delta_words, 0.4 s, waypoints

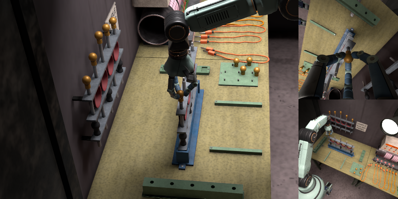R 20 1016 1292, 0 100 0, -99 1 17, 19, tips 0 -16 146, 15 9 146, -16 9 146. Base. Camera 1319, -5 63 78, 100 8 0

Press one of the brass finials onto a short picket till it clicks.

R down 10 close 15t500521488i469485478m530483478 B500500500
